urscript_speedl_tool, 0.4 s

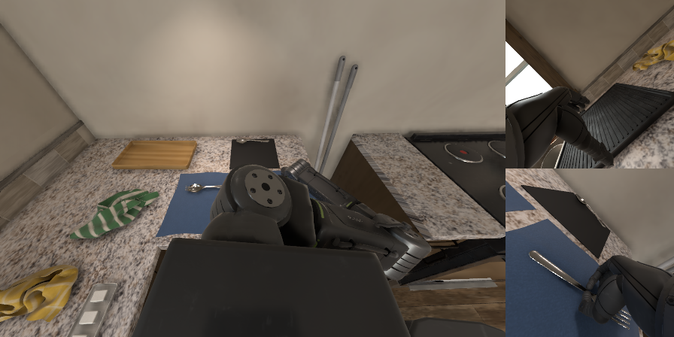R 139 591 483, 0 100 0, -4 0 100, 1, tips 15 27 91, 16 43 92, 6 38 54, -8 35 48, -18 34 44. L -384 490 -283, -52 85 4, 85 53 -6, 81, tips 13 10 103, 18 -89 104, 3 -90 105, -11 -90 102, -24 -88 86. Base. Head -86 46. Camera 1513, 0 72 70, 100 0 0

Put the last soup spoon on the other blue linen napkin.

speedl(in_tool([0.000, 0.000, 0.000, 0.00, 0.00, 0.00]), a=5) # right
rq_move(217) # right
set_thumb([0.000, -0.010, -0.001]) # right
set_index([-0.002, 0.026, -0.001]) # right
set_middle([0.000, -0.005, 0.010]) # right
set_ring([0.000, -0.003, 0.009]) # right
set_little([-0.001, -0.001, 0.005]) # right
speedl(in_tool([0.000, 0.000, 0.000, 0.00, 0.00, 0.00]), a=5) # left
rq_move(0) # left
set_thumb([0.000, 0.000, 0.000]) # left
set_index([0.000, 0.000, 0.000]) # left
set_middle([0.000, 0.000, 0.000]) # left
set_ring([0.000, 0.000, 0.000]) # left
set_little([0.000, 0.000, 0.000]) # left
set_base([0.000, 0.000, 0.000])
set_head([0.00, 0.00])
